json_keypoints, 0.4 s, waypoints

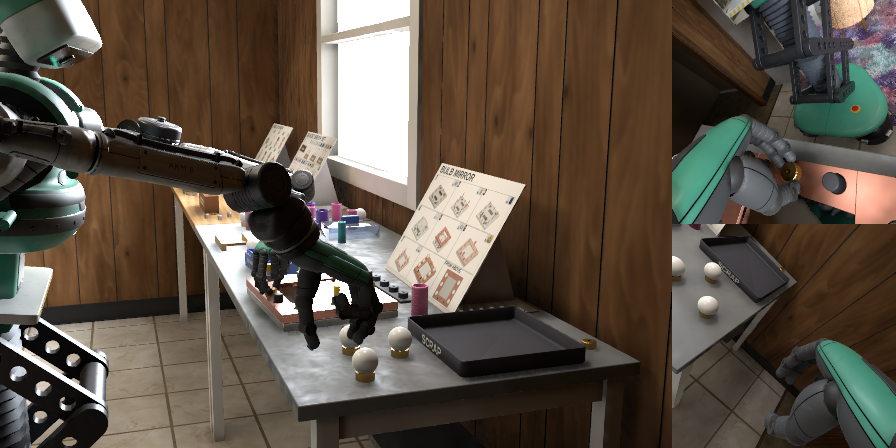R 439 -368 913, 0 0 -100, 99 17 0, 43, tips 15 18 124, 24 76 126, 6 76 125, -10 40 66, -21 39 60. L 479 224 814, 0 -1 -100, 73 68 0, 20, tips 15 -28 124, 24 -62 126, 6 -63 125, -10 -40 66, -21 -39 60. Base. Camera 189 -1207 1222, 28 94 -19, 96 -29 -1
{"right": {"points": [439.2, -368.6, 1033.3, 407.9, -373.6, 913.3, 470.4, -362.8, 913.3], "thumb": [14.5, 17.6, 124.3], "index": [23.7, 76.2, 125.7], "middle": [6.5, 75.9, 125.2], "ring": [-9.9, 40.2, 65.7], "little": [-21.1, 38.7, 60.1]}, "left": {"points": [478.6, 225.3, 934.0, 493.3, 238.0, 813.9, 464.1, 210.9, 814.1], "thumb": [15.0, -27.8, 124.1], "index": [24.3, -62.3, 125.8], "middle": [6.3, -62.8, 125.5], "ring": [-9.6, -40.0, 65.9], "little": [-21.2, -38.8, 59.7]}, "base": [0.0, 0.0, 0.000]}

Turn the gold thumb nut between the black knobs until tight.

{"right": {"points": [439.5, -368.7, 1033.1, 408.3, -373.7, 913.1, 470.6, -362.9, 913.1], "thumb": [14.6, 17.4, 124.6], "index": [23.6, 76.2, 125.7], "middle": [6.5, 76.2, 125.6], "ring": [-9.9, 40.1, 65.1], "little": [-20.8, 38.6, 60.0]}, "left": {"points": [477.9, 225.1, 933.5, 488.5, 226.4, 813.6, 468.3, 223.1, 813.5], "thumb": [16.9, -48.5, 118.3], "index": [22.2, -54.4, 122.3], "middle": [5.3, -50.9, 121.7], "ring": [-9.6, -40.0, 61.1], "little": [-20.2, -39.3, 55.4]}}
